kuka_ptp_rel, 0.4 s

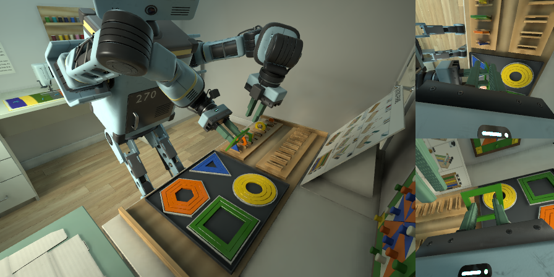R joints 138 3 -122 120 -141 88 130, 510 4 935, 87 0 -49, 0 -100 0, 33. L joints 132 14 -98 70 118 -101 135, 526 71 994, -31 2 -95, 93 -19 -31, 20. Torso joints 386. Base. Camera 790 -460 1253, -56 65 -51, 76 65 -1

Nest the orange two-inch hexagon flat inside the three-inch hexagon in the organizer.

R: PTP_REL {A1 2.53, A2 18.49, A3 -2.37, A4 1.96, A5 11.80, A6 -18.48, A7 -16.74}
R: GRIP(36.7)
L: PTP_REL {A1 -1.98, A2 10.38, A3 0.34, A4 17.28, A5 -9.99, A6 5.21, A7 -24.62}
